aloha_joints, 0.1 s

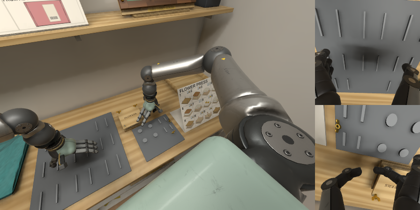R joints 90 46 -108 100 -73 -5 41, 522 -269 79, 3 -2 -100, -22 97 -3, 25, tips 0 -22 129, 23 102 129, 0 20 131, -23 100 132. L joints 100 36 -117 108 -68 1 64, 491 184 106, 0 1 -100, 12 99 1, 126, tips 0 92 134, 23 -90 136, 0 -90 136, -23 -90 137. Torso joints 771. Base. Head -34 49. Camera 121 -44 695, 54 -37 -75, -56 -83 0
[1.749, 0.621, -2.039, 1.884, -1.187, 0.023, 1.119, 1.00, 0.000, 0.092, 0.134, 0.023, -0.090, 0.136, 0.000, -0.090, 0.136, -0.023, -0.090, 0.137, 1.574, 0.798, -1.880, 1.739, -1.271, -0.086, 0.710, 0.20, 0.000, -0.022, 0.129, 0.023, 0.102, 0.129, 0.000, 0.020, 0.131, -0.023, 0.100, 0.132, 0.771, 0.000, 0.000, 0.000, -0.593, 0.850]

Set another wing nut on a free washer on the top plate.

[1.748, 0.621, -2.040, 1.883, -1.187, 0.023, 1.118, 1.00, 0.000, 0.092, 0.134, 0.023, -0.089, 0.137, 0.000, -0.090, 0.137, -0.023, -0.090, 0.136, 1.534, 0.888, -1.841, 1.851, -1.303, -0.129, 1.070, 0.20, 0.000, -0.022, 0.129, 0.023, 0.103, 0.129, 0.000, 0.021, 0.131, -0.023, 0.103, 0.128, 0.771, 0.000, 0.000, 0.000, -0.591, 0.850]
